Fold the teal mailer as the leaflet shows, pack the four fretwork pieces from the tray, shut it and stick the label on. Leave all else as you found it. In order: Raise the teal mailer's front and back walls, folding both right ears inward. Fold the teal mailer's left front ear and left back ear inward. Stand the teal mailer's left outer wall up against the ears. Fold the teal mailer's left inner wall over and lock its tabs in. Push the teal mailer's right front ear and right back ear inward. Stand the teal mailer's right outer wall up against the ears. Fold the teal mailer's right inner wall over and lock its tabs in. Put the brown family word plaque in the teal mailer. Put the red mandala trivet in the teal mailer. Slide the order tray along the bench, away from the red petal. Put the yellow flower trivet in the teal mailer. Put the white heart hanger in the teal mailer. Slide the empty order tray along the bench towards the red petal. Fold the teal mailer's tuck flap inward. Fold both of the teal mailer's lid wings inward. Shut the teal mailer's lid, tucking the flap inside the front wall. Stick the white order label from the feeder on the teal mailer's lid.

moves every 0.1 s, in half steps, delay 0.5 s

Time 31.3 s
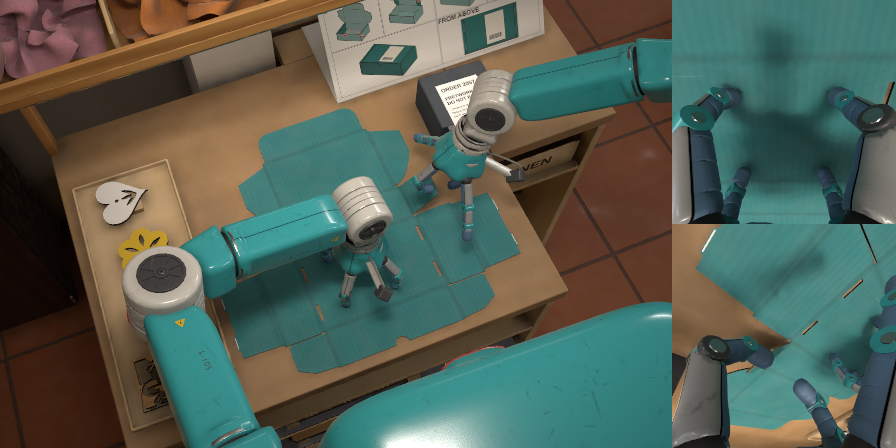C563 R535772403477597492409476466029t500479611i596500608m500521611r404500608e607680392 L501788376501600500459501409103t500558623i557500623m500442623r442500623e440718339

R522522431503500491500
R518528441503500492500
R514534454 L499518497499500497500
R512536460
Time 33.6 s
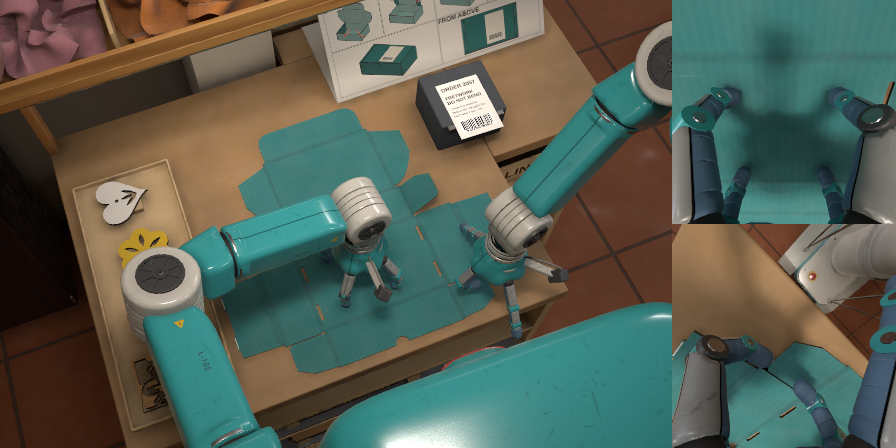C563 R550786370495600498406495466029t500478611i596500608m500521611r404500608e591674389 L501788376502600501459501409103t500558623i558500623m500442623r442500623e440718339

R495516502500498500500 Li504500500
R496512501
Rm500501501
R499504502m500502502
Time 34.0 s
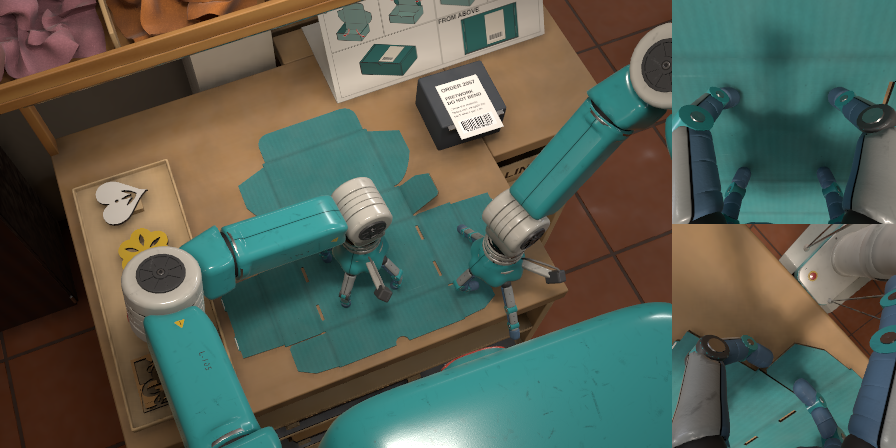C563 R549789371495600498407495464029t500478611i596500608m500521611r404500608e590677389 L501788376501600501459501409103t500558623i558500623m500442623r442500623e440718339

R499504502500500500500m500502503
Rt500500501m500503503
Li504500501
R497504501m500504504
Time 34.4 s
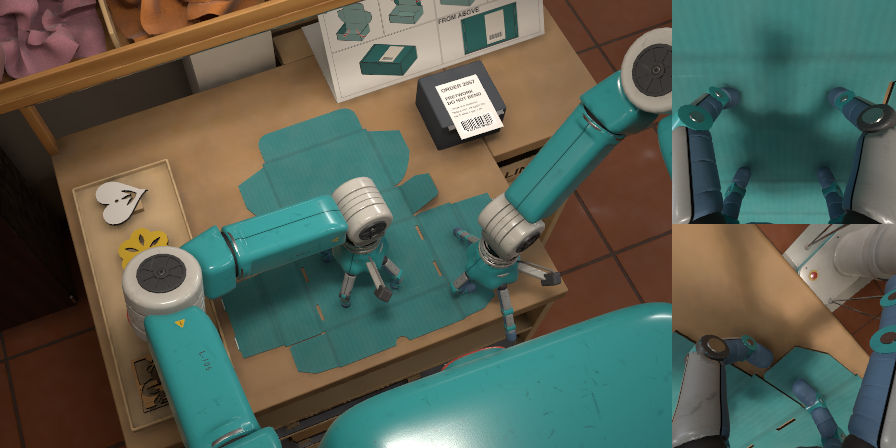C563 R548791371495600498407495464028t500479610i596500608m500520609r404500608e589679390 L501788376501600501459501409103t500558623i558500623m500442623r442500623e440718339

R492504499t500499502
R487504495
R483504494m500506505
R483504494m500507505
R481506493
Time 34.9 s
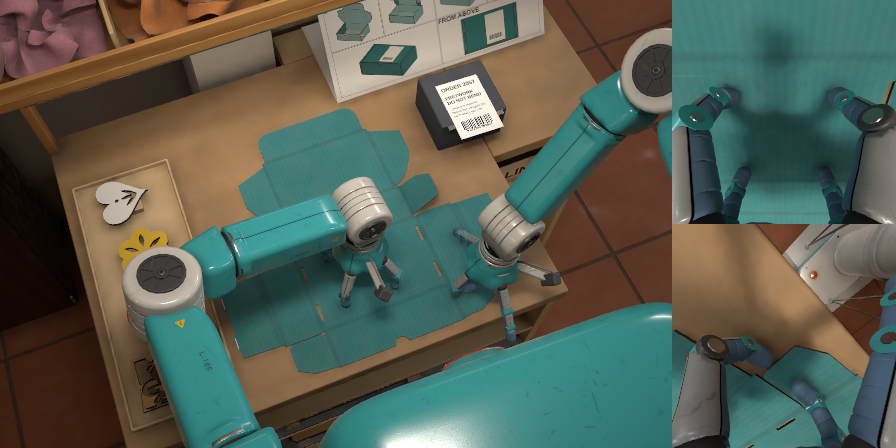C563 R548791371495600498407495464027t500479610i596500608m500520609r404500608e589679390 L501788376501600501459501409103t500558623i558500623m500442623r442500623e440718339

R479506493t500503501m500508505
hold
R487506495t500508500m500508504 Li505500499
R487500495t500510499
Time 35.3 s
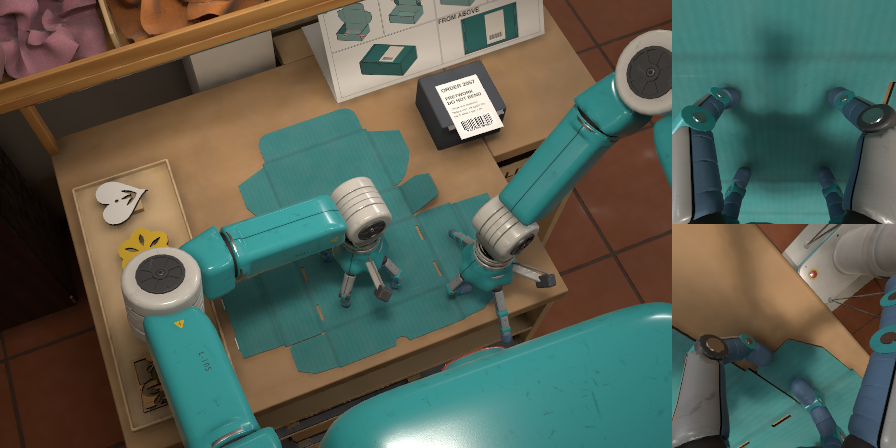C563 R546791370496600499407496464031t500475612i596500608m500519610r404500608e587679389 L501788376502600501459501409103t500558623i558500624m500442623r442500623e440718339

R489494496498498506500t500511498 Li506500499
R489492496496498511500t500513496 Lr503500502
R491488497492500516500t500514495m500500499e524496504
R491486497492500518500t500515493m500496497
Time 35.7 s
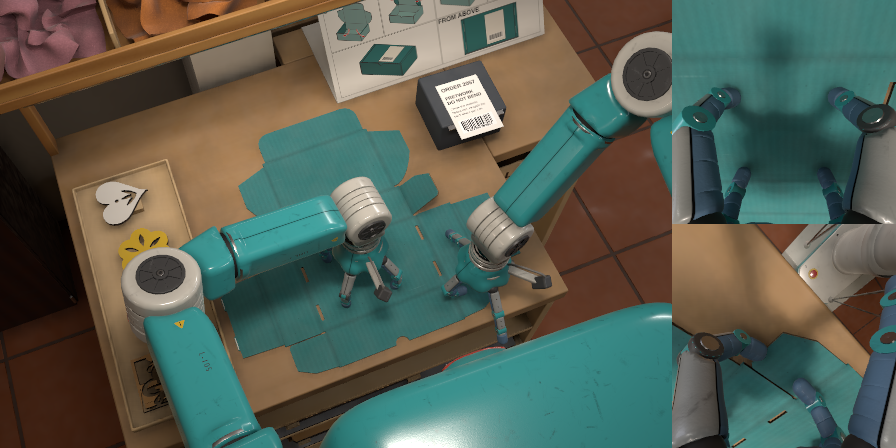C563 R545790370496600499407496464036t500472613i596500608m500521612r404500608e585679389 L501788376502600501459501409103t500558623i557500624m500442623r442500623e439718339

R490482499493500521500t500513493m500495497
R488478498490500528500t500514492 Li502500500
R486474497488498534500t500513492 Lr506500501
R484472497486498535500t500512492 L501518496499500497500
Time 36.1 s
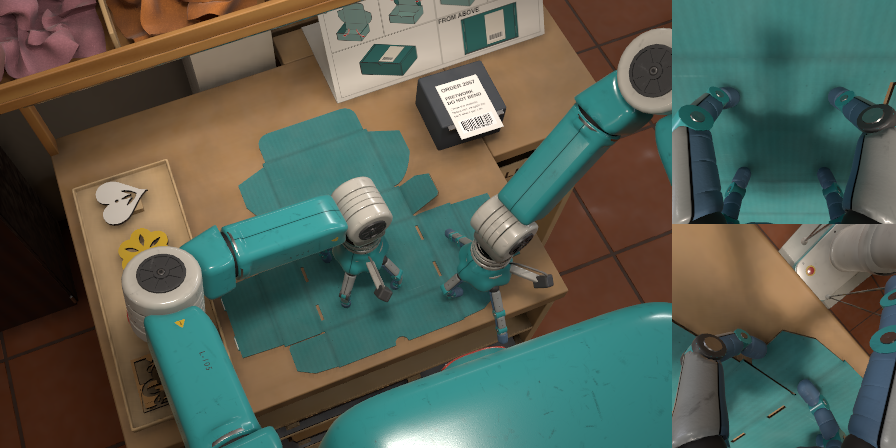C563 R544789369491599496407490464040t500474615i596500608m500527614r404500608e589678389 L501788376501600501459501409103t500559623i560500623m500442623r440500623e440718339

R491476497487500531500t500497501 Li500500501m500501500r504500501
R492476497488500528500t500492504 Lt500495501i492500502m500507501r507500502
R491478497490500524500t500492504 Lt500491501i487500502m500512501r512500502
R486480497492500523500 Li486500502m500513501r513500502
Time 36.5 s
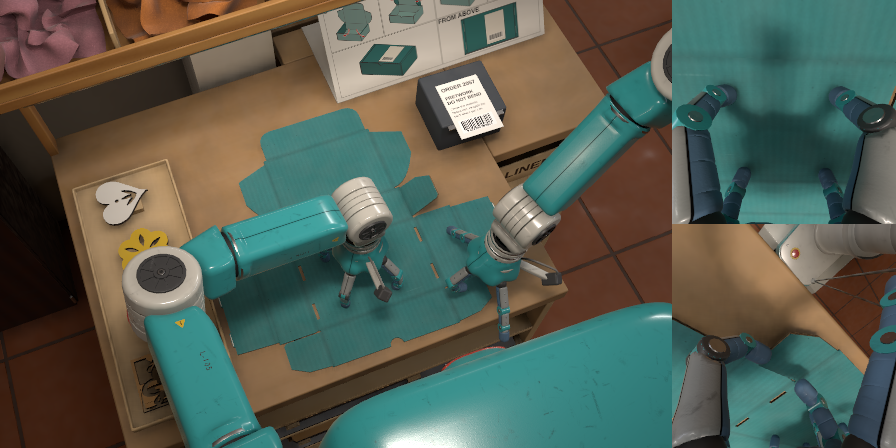C563 R543785369472595490411470465024t500485609i596500608m500523612r404500608e601678391 L501788376501600501459501409104t500559623i561500623m500442623r439500623e440718339

R484482497494500517500t500498501 Lt500491501i486500501
R481484493 L499518497i488500501m500509501
R479486493 Lt500495501i491500501m500505501r510500501
R483492494 Lt500497501i495500501m500502501r508500501
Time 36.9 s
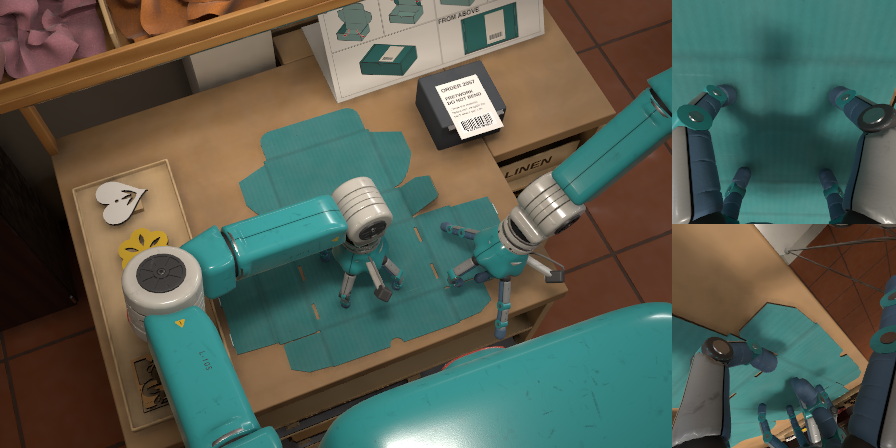C563 R540780368453586482420449469028t500480610i596500608m500522612r404500608e612680392 L501788376501600501459501409102t500559623i560500623m500444623r438500623e440718339

R487496495 Lt500498500i497500500m500500501r507500500
R487496495 Lt500499500i498500500m500499500r505500500
R484498497 Li499500500m500498500
R480500495501500498500 Lm500497500
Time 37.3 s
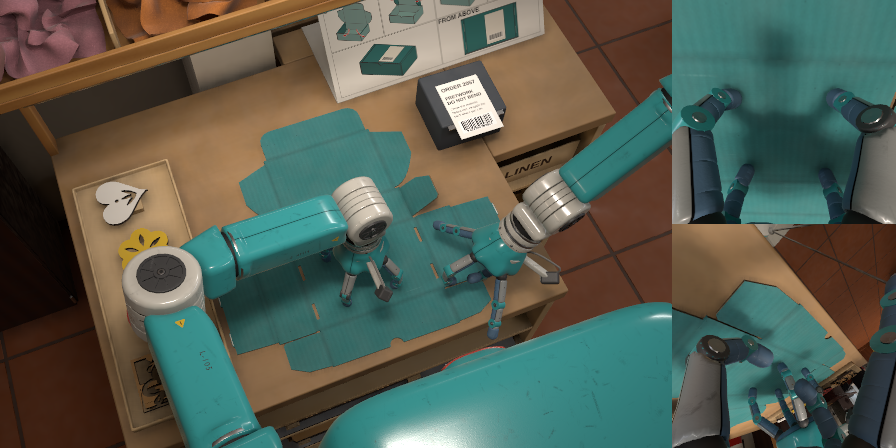C563 R536776366447582479424443470030t500479611i596500608m500522612r404500608e614682392 L501788376502600501459501409095t500556623i556500623m500448624r440500623e440718339

R487500495502500494500 Lt500500501i500500501r503500501
R509498503505500487500 Lm500496500
R530496512507500481500 Li501500500
R537496515507500479500 Lt500501500
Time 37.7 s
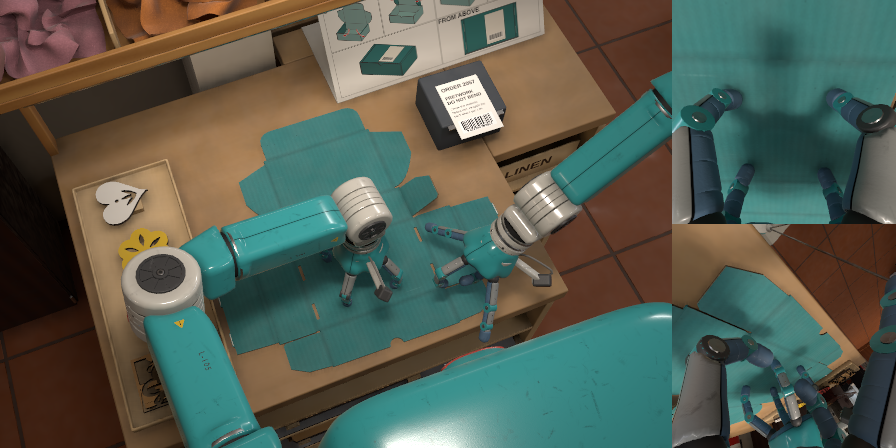C563 R533776365447582480424443470030t500479611i596500608m500522612r404500608e612683393 L501788376502600501459501409096t500556623i556500623m500448623r441500623e440718339

R535494523510500476500 Lr502500501
R529484544512500472500e490462486
R526476560510500470500e506474489
R526474564510500470500e505480491
